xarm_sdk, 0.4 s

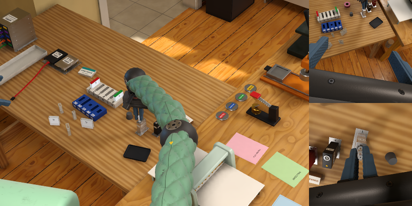R 1069 -145 73, 0 0 -100, 22 98 0, 9. L 845 288 436, 39 -66 -64, -91 -39 -15, 110. Camera -463 -304 1571, 73 4 -68, 1 -100 -5
right.set_servo_cartesian([1069.3, -145.4, 72.8, 179.9, -0.1, 167.2])
right.set_gripper_position(70)
left.set_servo_cartesian([844.7, 287.7, 436.4, -166.4, -48.9, -77.0])
left.set_gripper_position(850)

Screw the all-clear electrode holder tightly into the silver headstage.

right.set_servo_cartesian([1069.7, -145.5, 73.2, 180.2, 0.0, 120.9])
right.set_gripper_position(54)
left.set_servo_cartesian([844.4, 287.8, 436.5, -166.3, -48.9, -77.0])
